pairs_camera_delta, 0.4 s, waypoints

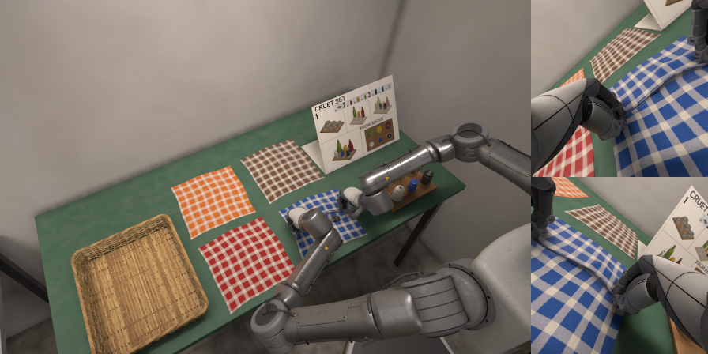R 310 129 1368, -1 59 81, -43 -73 53, 0, tips 18 47 132, 24 62 135, 6 61 135, -12 58 132. L 131 196 1317, 2 65 76, 43 68 -59, 3, tips 18 -46 131, 24 -64 134, 7 -65 134, -11 -64 131. Base. Camera 1165, -1 -63 -78

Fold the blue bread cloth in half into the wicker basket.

R: position x=+1 y=+3 z=+2 rotation rx=-0.3 ry=+0.2 rz=-0.2 thumb thumb_x=+0 thumb_y=+11 thumb_z=-5 index index_x=-1 index_y=-8 index_z=-3 middle middle_x=+0 middle_y=-5 middle_z=-2 ring ring_x=+0 ring_y=+0 ring_z=+0 | L: position x=+1 y=+6 z=+0 rotation rx=-0.4 ry=+0.1 rz=-0.1 grip=-3 thumb thumb_x=-1 thumb_y=-5 thumb_z=-2 index index_x=+0 index_y=+8 index_z=-2 middle middle_x=+0 middle_y=+3 middle_z=+0 ring ring_x=+0 ring_y=+2 ring_z=+0
